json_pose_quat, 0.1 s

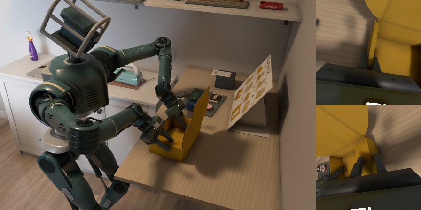R 465 -70 985, 64 25 -73, -13 -90 -42, 34. L 492 149 942, 60 -8 -79, -13 -99 0, 9. Base. Camera 692 -993 1726, -25 83 -51, 95 30 3
{"right": {"position": [0.465, -0.070, 0.985], "rotation": [0.180, -0.921, 0.133, -0.320], "gripper": 0.034}, "left": {"position": [0.492, 0.149, 0.942], "rotation": [0.019, 0.945, -0.063, 0.320], "gripper": 0.009}, "base": [0.000, 0.000, 0.000]}

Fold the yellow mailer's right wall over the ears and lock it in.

{"right": {"position": [0.467, -0.071, 0.971], "rotation": [0.099, -0.933, 0.109, -0.328]}, "left": {"position": [0.492, 0.148, 0.930], "rotation": [0.021, 0.946, -0.063, 0.319], "gripper": 0.008}, "base": [0.000, 0.000, 0.001]}
